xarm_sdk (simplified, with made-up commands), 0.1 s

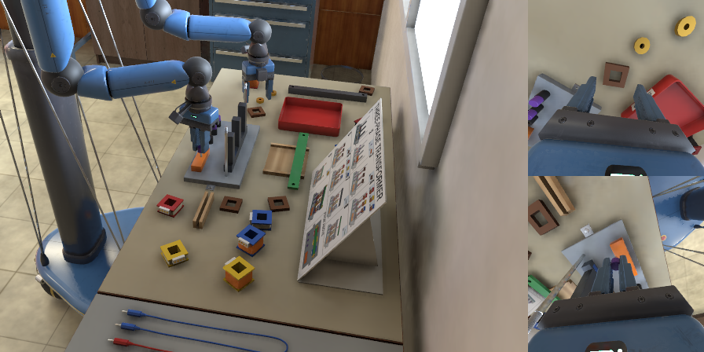R 377 -108 872, 1 -1 -100, -97 26 -1, 16. L 471 256 848, 0 0 -100, 88 48 0, 68. Base. Camera 719 -1241 1672, -11 79 -61, 98 17 4
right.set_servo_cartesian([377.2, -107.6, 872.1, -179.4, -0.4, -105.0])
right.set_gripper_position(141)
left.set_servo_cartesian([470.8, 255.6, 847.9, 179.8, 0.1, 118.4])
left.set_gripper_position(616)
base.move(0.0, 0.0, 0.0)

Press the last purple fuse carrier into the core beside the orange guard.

right.set_servo_cartesian([372.5, -55.8, 869.7, -179.6, 0.0, -105.0])
right.set_gripper_position(0)
left.set_servo_cartesian([470.7, 255.7, 848.0, 179.8, 0.1, 118.4])
